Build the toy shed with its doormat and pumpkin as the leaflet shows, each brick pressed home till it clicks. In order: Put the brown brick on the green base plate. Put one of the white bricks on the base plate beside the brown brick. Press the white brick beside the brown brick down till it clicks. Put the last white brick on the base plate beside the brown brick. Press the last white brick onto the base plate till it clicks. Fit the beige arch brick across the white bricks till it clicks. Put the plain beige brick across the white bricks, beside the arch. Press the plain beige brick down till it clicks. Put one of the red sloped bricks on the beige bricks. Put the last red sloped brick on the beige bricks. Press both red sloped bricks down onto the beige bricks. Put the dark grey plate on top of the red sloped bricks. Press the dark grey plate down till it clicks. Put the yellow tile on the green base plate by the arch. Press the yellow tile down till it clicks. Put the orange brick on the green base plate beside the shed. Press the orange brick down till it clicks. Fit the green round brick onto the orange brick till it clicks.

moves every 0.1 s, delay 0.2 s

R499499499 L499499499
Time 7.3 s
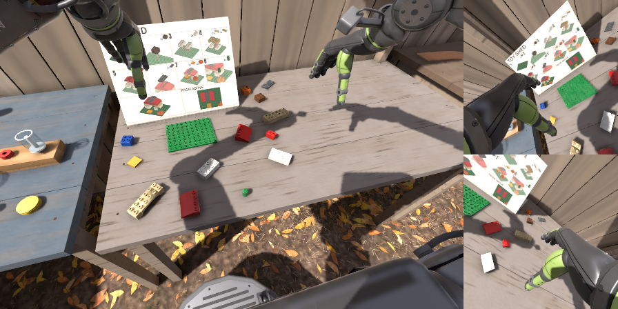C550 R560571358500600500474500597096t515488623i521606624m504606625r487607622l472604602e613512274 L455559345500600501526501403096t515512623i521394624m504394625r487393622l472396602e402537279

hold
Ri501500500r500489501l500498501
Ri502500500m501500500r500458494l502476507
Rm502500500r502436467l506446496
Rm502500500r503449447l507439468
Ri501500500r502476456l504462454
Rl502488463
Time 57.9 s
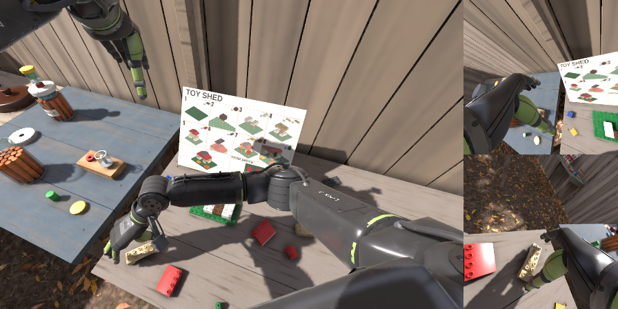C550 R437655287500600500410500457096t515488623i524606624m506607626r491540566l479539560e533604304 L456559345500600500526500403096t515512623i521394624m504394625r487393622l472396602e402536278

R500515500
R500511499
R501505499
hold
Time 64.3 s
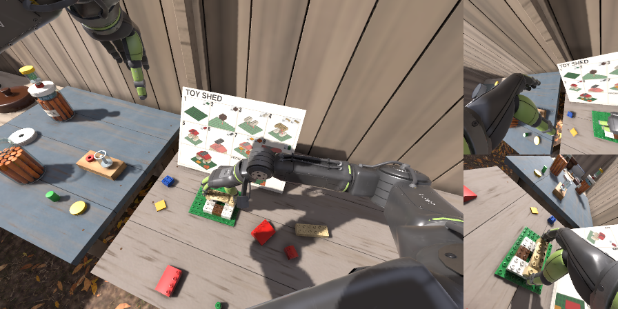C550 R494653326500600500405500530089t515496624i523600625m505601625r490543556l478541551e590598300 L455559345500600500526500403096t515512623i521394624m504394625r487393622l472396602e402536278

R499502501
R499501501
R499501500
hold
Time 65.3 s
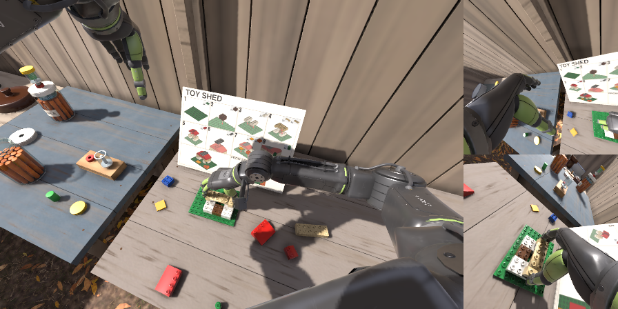C550 R493655327500600500405500530089t515496624i524600625m505600625r490543556l478541551e589600300 L455559345500600500526500403096t515512623i521394624m504394625r487393622l472396602e402536279

R500498499500499500500
R501499499
R503500498
R501500498
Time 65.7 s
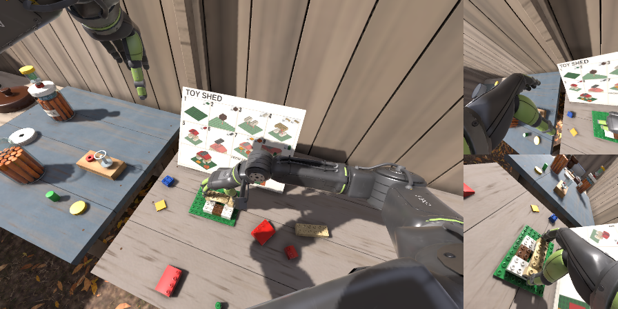C550 R493655327500600500404500529089t514496624i524600625m506601625r490543556l478541551e589599300 L455559345500600500526500403096t515512623i521394624m504394625r487393622l472396602e402536278

R499499498
R499499499
R500500500
hold
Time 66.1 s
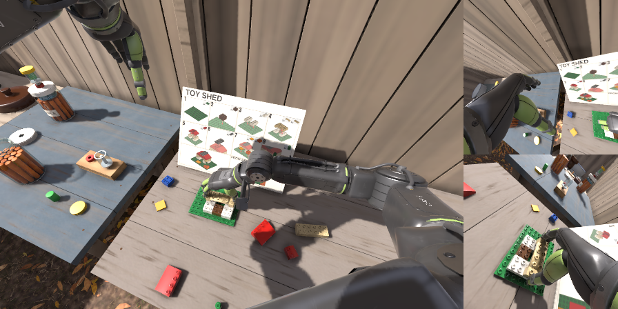C550 R493655327500600500404500529089t514496624i524600625m506601625r490543556l478541551e589599300 L455559345500600500526500403096t515512623i521394624m504394625r487393622l472396602e402536278

hold
R500500499
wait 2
R500503498
R501507498
R501509497
R501511497t504550494i498470501
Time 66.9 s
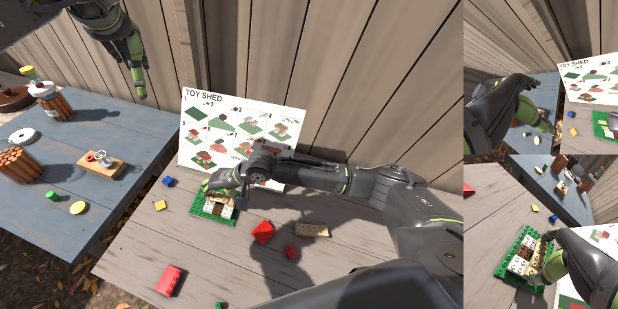C550 R493655327500600500404500529089t514496624i524600625m506601625r490543556l478541551e589599300 L455559345500600500526500403096t515512623i521394624m504394625r487393622l472396602e402536279

R502512497t504552494i498472502
R501511498
R501509498
hold
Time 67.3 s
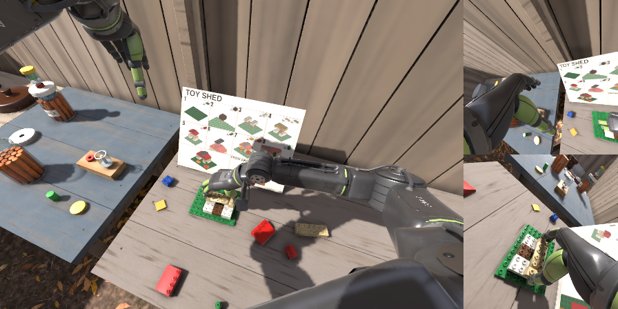C550 R493657327499600501404499529089t514496624i524600625m506601625r490543556l478541551e589600300 L455559345500600500526500403096t515512623i521394624m504394625r487393622l472396602e402536279

hold
R500504498t501527501i499486502m500488500
R500499499t500501500i500500501m500500501
R499498499t500498500i500502500m500502500
R499497499t500496500i500503500m500504500e500496503
R500493498t500493499i500504499m500504500r500499502l500499501
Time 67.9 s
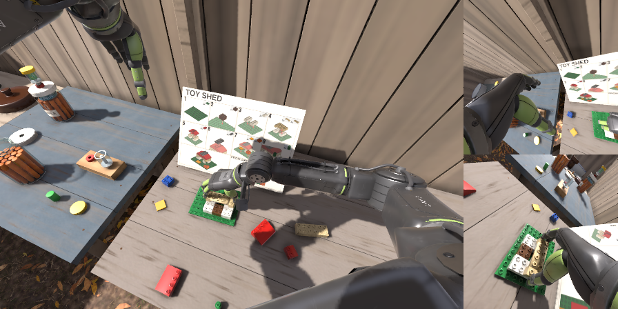C550 R493656327500600500404500529091t514496624i523602625m506602625r490543556l478541551e589600300 L455559345500600500526500403096t515512623i521394624m504394625r487393622l472396602e402536279

R500488498t501494499r500497503l501497503
R500483499t501497499i500501500m501501500r500498506l500498505
R502480499500499500500r500499504
R511483495i500499500l500500502
